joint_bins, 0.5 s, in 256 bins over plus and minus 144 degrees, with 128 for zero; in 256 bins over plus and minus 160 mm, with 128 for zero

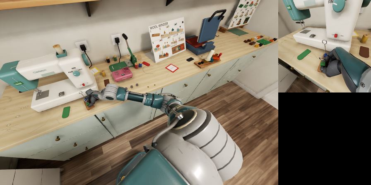R joints 26 36 -40 107 35 -49 67, 559 -22 31, 8 67 -74, 99 -12 1, 2, tips 15 34 124, 17 60 125, 7 43 70, -10 40 62, -21 40 56. Torso joints 681. Base. Camera 109 -53 574, 45 -40 -80, -66 -75 0

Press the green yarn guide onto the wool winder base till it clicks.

128 130 130 132 128 125 131 0 129 128 128 128 128 128 128 128 125 128 128 126 127 129 125 128 128 128 128
